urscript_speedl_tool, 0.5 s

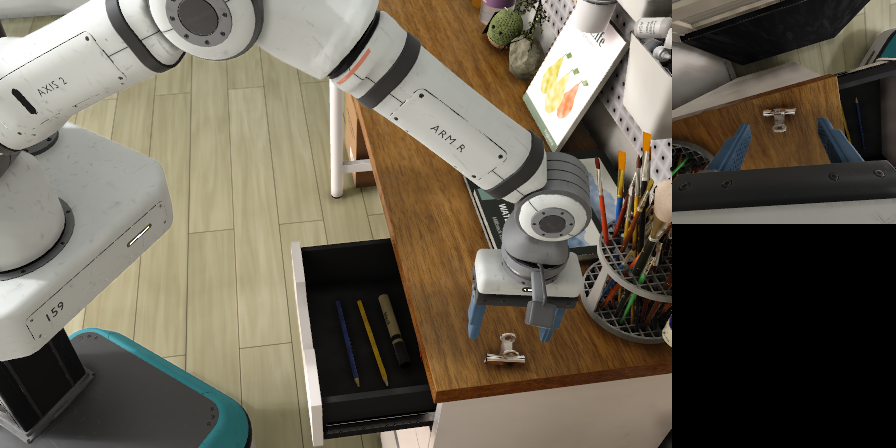R 209 687 489, -1 100 1, -100 -1 5, 76. Camera 905, 0 72 70, 100 1 0

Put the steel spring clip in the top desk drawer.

speedl(in_tool([-0.007, -0.013, 0.088, 0.00, 0.00, -0.02]), a=5)
rq_move(79)
